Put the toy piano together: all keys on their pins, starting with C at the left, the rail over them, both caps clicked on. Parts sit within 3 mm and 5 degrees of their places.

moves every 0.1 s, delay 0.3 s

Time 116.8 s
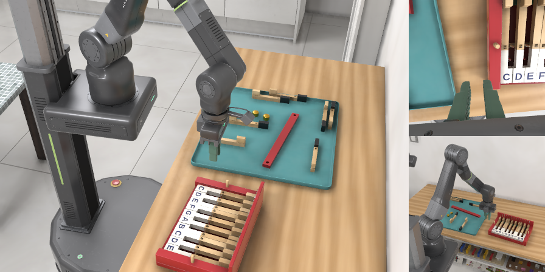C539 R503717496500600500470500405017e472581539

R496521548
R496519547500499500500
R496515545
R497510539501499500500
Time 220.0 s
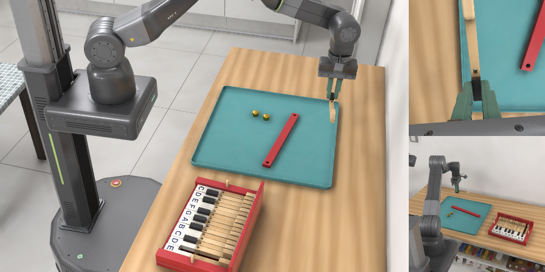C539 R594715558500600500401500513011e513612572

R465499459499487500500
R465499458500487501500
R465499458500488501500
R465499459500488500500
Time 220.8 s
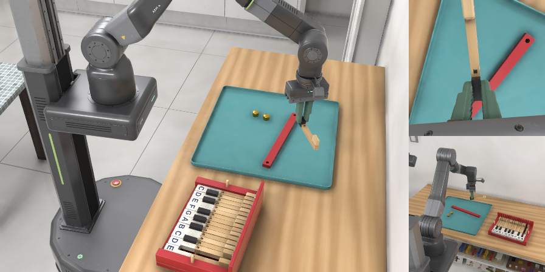C539 R564713521500600501403500475011e498596552

R466499459500488500500
R465499459499488501500
R465499459499488501500
R466499459500488500500
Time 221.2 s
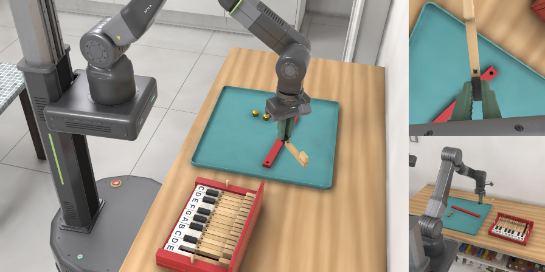C539 R549713502501600501410501457011e491593542

R466499459500488500500
R465499459499488500500
R465499459499488500500
R466499460500487500500
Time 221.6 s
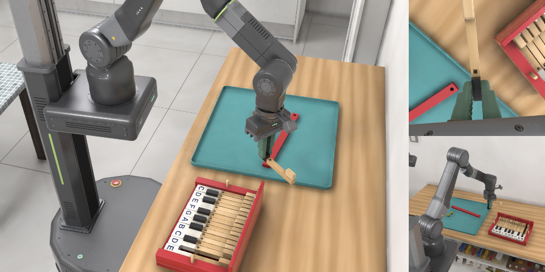C539 R531713482500600501421501439011e485592532

R466499460500487500500
R465500460499488500500
R465501460499488501500
R466502460499488501500
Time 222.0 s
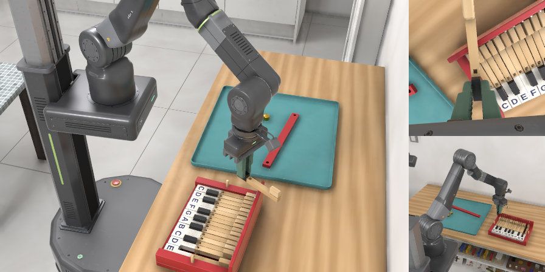C539 R518713465501600501432501427011e478593522

R466504460500488500500
R465504460500488500500
R466503461499488500500
R468502463499489500500
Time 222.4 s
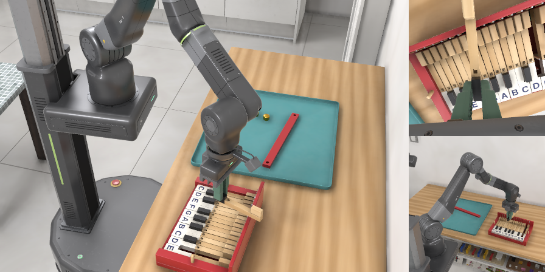C539 R503715447500600501447501415011e472596511

R473501469499491500500
R480500477499493500500
R488499487500495500500
R495499495
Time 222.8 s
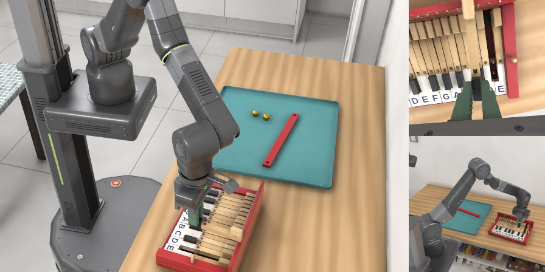C539 R489716431500600500462500408011e465601500

hold
hold
hold
hold
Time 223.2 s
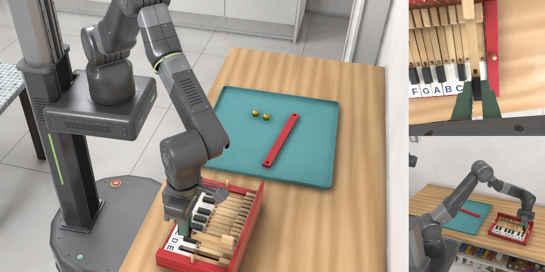C539 R486716427500600500466500406011e464602498

hold
hold
R500499503
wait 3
R499507502
R498515502500501500500
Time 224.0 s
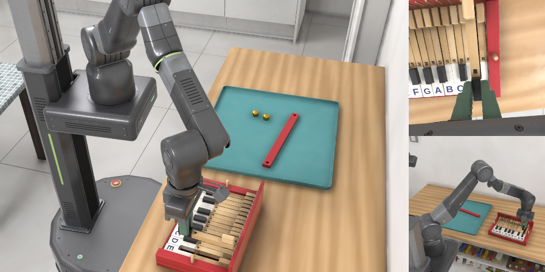C539 R486716427500600500466500406011e464602498

R499517501
R499514501
R499511501
R499510501
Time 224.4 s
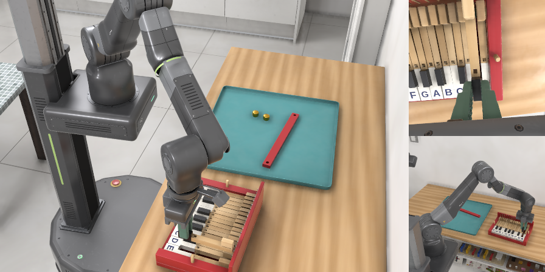C539 R486722428500600501465501406011e465605496

R500509501
R500508501
R500508501
R499509501
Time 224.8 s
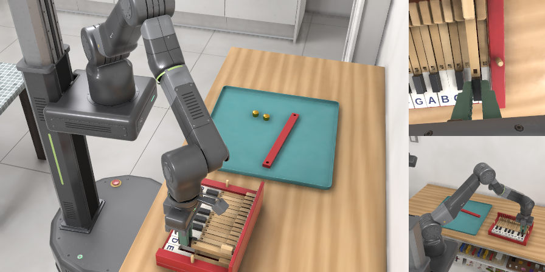C539 R486727428500600501465501406011e466607495

R499508501
R499507502
R500506501
R500505501
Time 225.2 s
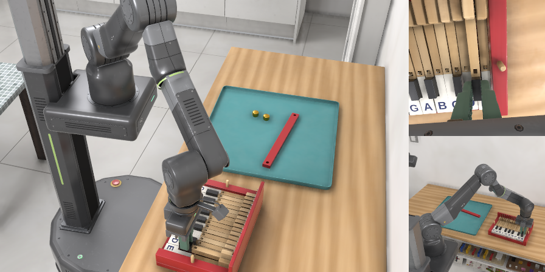C539 R486731428500600501465500406011e467610493

R499503501
hold
hold
hold
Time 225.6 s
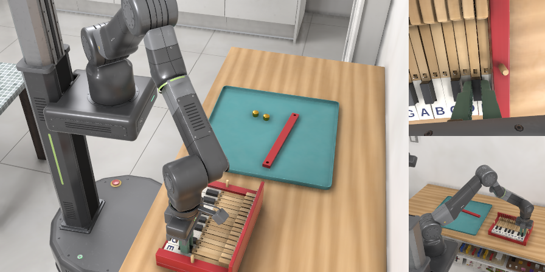C539 R486733427500600500465500406011e468611492

R500499502500500500510
R500499502500500500506
hold
hold
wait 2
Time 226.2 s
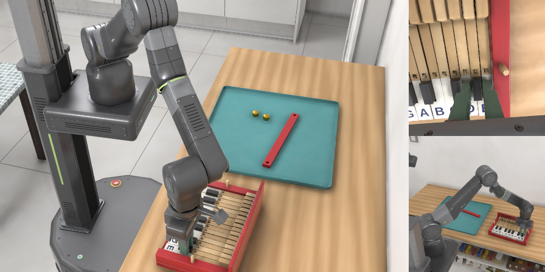C539 R486734428500600501465500406019e468611492

R499493500
R499481500
R502470506499497500500
R508464515499491500500
R516468527500486500500
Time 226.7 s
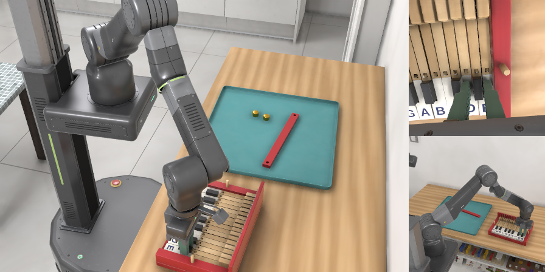C539 R486730427500600501465501406017e467609494

R523478538500484500500
R528489545500483500500
R529495547500483500500
R529498548501483500500
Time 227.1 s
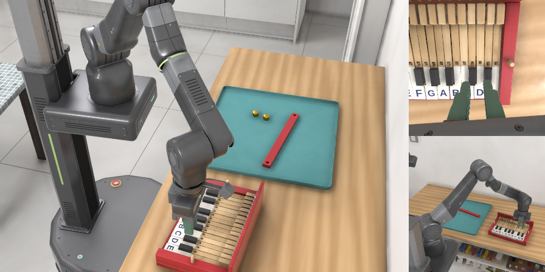C539 R491718436500600500480500402017e468598505

R529499548501483500500
R529499548500483500500
R529499547500483499500
R529499547501483499500
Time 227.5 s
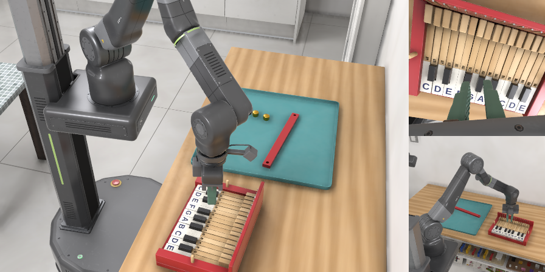C539 R505716456500600500506500400017e474593517

R528500548501483500500
R529499548500483500500
R529498548500483500500
R529496547500483499500
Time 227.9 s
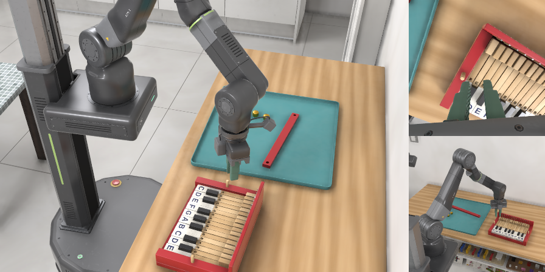C539 R518716477500600500532500405017e480590529

R528495547500484499500
R528493547500483500500
R529491547501483500500
R529491547501483500500
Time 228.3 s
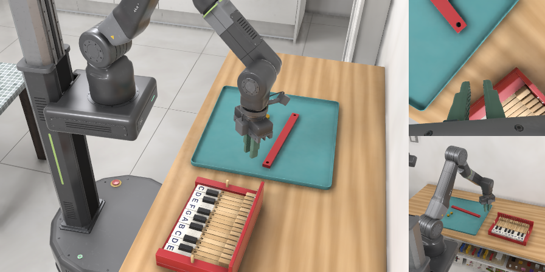C539 R531716498500600500556500417017e485588541

R528491546500483500500
R528492545500484499500
R527494543501484499500
R523495537501486500500
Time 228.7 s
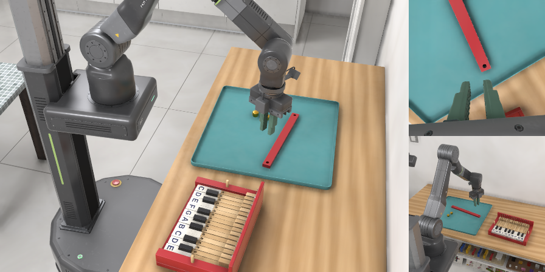C539 R544712519499600500575500434017e488588553

R516497528500490500500
R509499516500495500500
R503500506
hold
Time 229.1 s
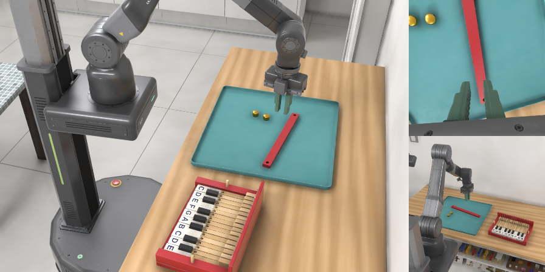C539 R556710536500600500588500453017e492589562

R499499500
R499499500500499499500
R499499500
R499499500500500500500
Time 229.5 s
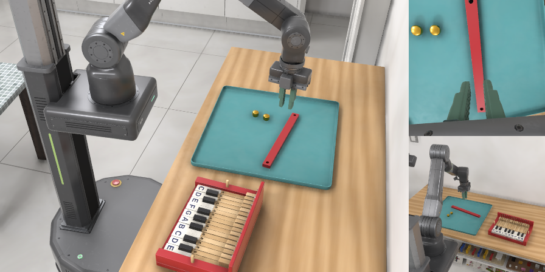C539 R557710539499600500589500455017e492590562

hold
hold
hold
hold
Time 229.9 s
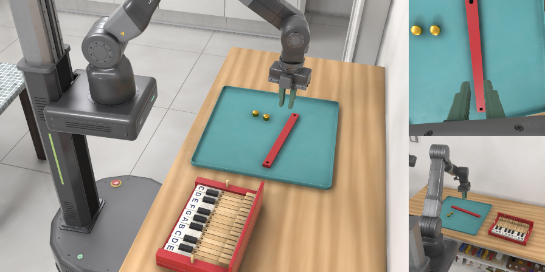C539 R557710539500600500590500456017e492589562

R498499499
hold
R499500499
hold
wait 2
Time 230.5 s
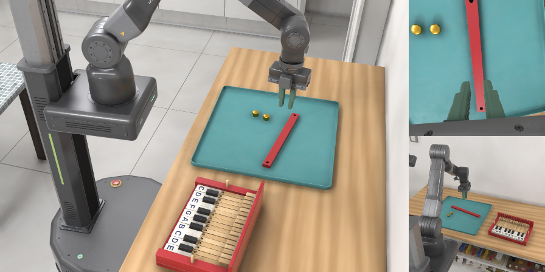C539 R557710539500600500590500456017e492589562

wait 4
R499513500500500500515
R499528500
R499540500
R499545499
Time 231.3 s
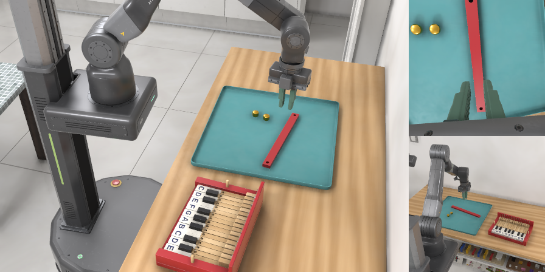C539 R557712539500600500590500456017e493591562

R498545500
R498541500
R499531500
R499520500
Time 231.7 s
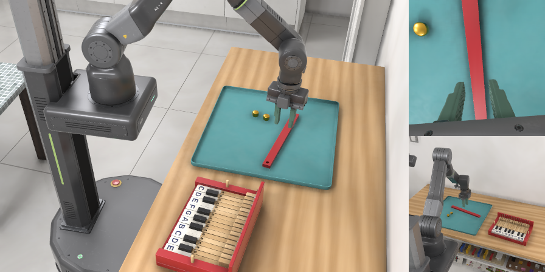C539 R557731538499600500590500456032e503601561

R499509500
hold
hold
hold
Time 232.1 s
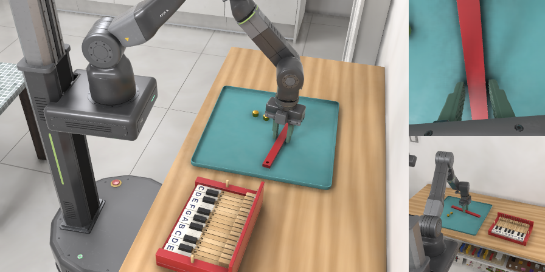C539 R557742538500600500590500456032e509607560

hold
R499499500500500500468
hold
hold
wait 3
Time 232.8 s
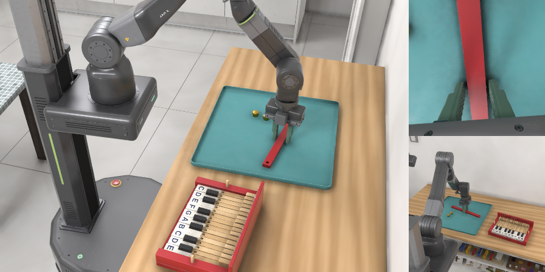C539 R557741538500600500590500456025e509607560

R500493501
R500483501
R498470499
R497459497500499500500
R493456489
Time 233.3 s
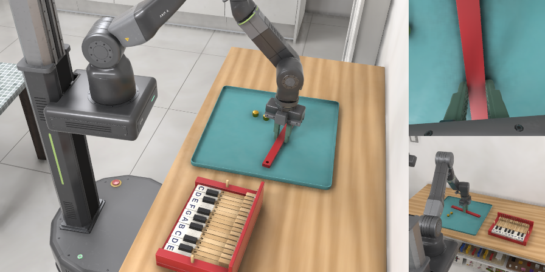C539 R557739538500600500590500456023e507605561

R485461477500499500500
R478472465
R474483459500499500500
R473492456500498500500
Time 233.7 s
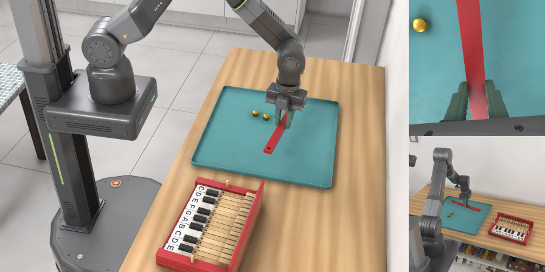C539 R555722535500600500590500457023e496594558

R472497455
R471499455500499500500
R472499456500499500500
R472499456499498500500
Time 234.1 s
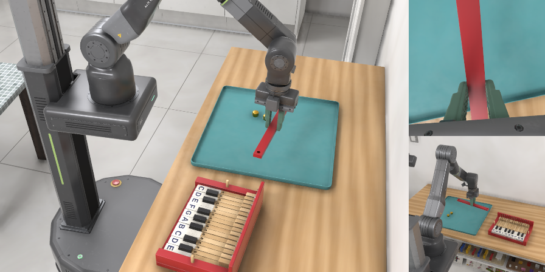C539 R544716517500600500591500459023e489589548

R472500455
R472500455500499500500
R472501456500499501500
R472501456499498501500
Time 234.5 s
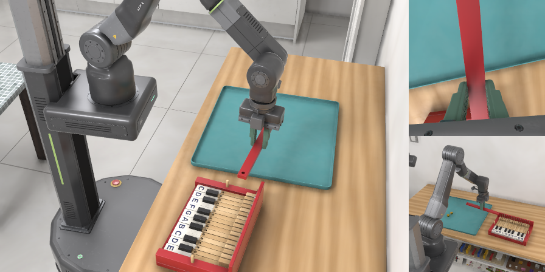C539 R531716497500600500592500461023e484589537

R472502456
R472503456500499500500
R471504456500499500500
R473503458499499500500
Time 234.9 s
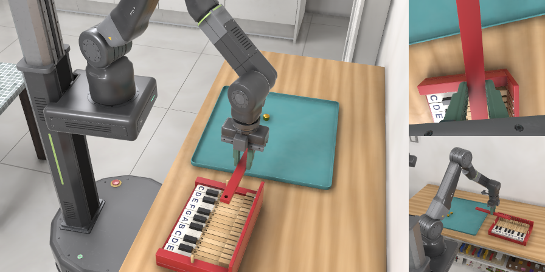C539 R519717476500600500593501463023e479591525

R474502461499499500500
R478501467
R484500475499499500500
R490499486
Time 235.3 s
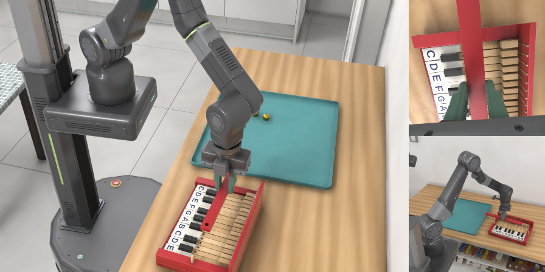C539 R505719455500600501594500465023e474596513

hold
R499499500500500500500
hold
hold
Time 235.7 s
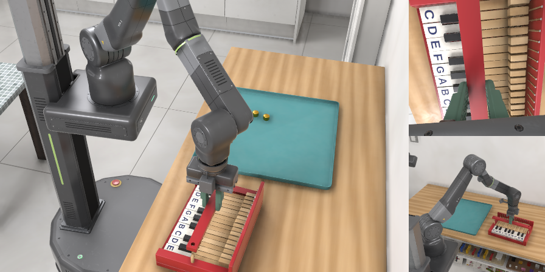C539 R501719447500600500594500466023e472597509

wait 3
R500498502
hold
R500499502
hold
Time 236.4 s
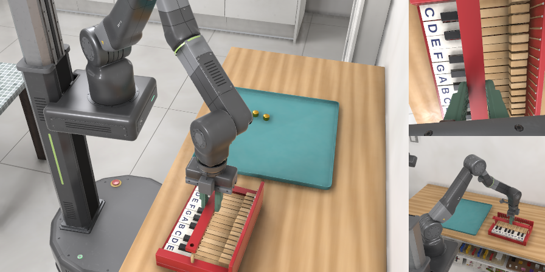C539 R501719447500600500594500466023e472597509

hold
hold
R499501501
R499503501
R499505501
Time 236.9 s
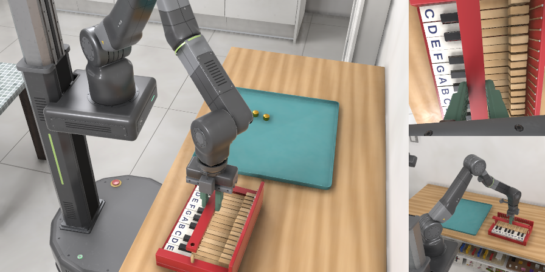C539 R501719448500600500594500466023e472597509

R499505501
R499505501
R499504501
R499504501
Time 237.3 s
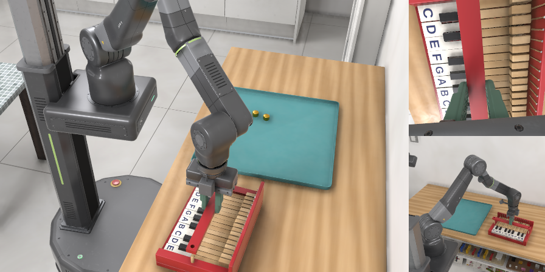C539 R501722448500600500594500466023e473599508

R500504500
R500504501
R499504501
R499505501
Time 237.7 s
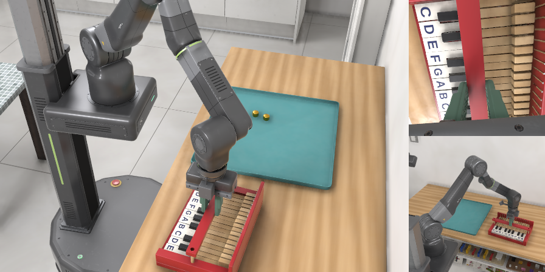C539 R501724447500600500594500466023e474600507

R499505501
R500505501
R500505502
R500505502
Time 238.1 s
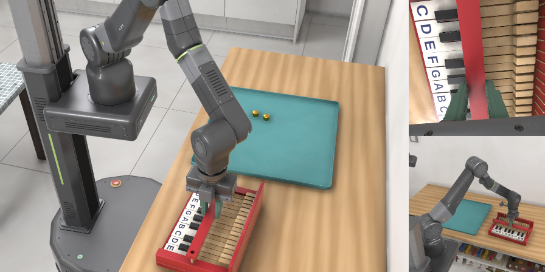C539 R501726447500600500594500465023e474601506

R499505502
R499505502
R499505502
R500505502
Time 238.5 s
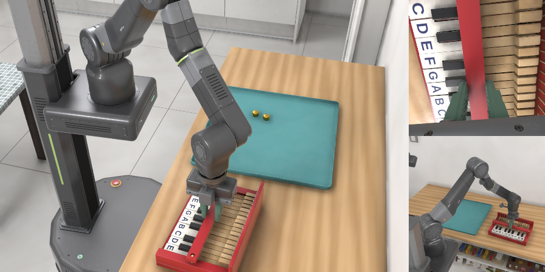C539 R501729447500600500594500466023e475603505

R500504502
hold
hold
R500500502500500500510
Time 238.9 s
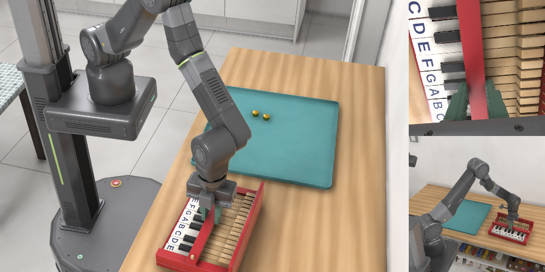C539 R501731447500600500594500465023e476604505

R500500502500500500509
hold
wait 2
R499498501
hold
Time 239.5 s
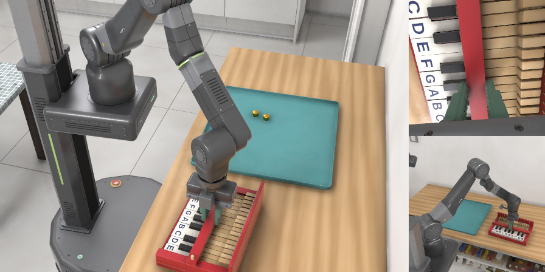C539 R501732447500600500594500466032e476604505

R499490501
R500479502
R503471512
R508468524500501500500
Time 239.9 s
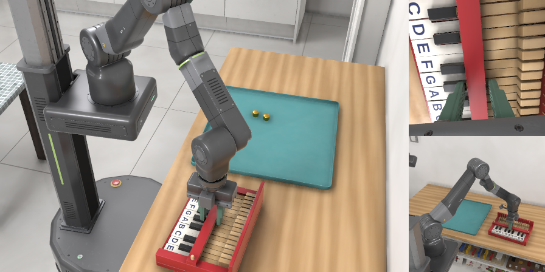C539 R501729447500600500594500466032e476603505

R513474537
R517485546500501500500
R519493550500502500500
R519497550
